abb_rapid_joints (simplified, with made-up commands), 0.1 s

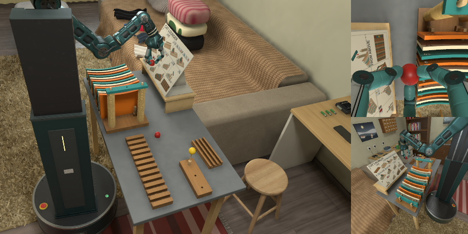R joints 74 34 92 -24 -94 -152, 175 -494 1107, -3 4 -100, 37 93 3, 25, tips 0 -21 152, 19 11 152, -18 10 152. Torso joints 837. Base. Camera -1256 -129 2014, 70 -27 -66, -26 -96 11
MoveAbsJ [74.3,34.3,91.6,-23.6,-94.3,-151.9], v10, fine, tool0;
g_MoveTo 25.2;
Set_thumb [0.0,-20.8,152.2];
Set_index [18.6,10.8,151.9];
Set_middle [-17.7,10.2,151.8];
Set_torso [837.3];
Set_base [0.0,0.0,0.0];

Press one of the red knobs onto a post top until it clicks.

MoveAbsJ [74.8,33.6,93.5,-23.6,-95.3,-152.4], v80, fine, tool0;
g_MoveTo 10.1;
Set_thumb [0.0,-11.9,148.8];
Set_index [8.6,2.7,146.9];
Set_middle [-8.7,3.2,147.5];
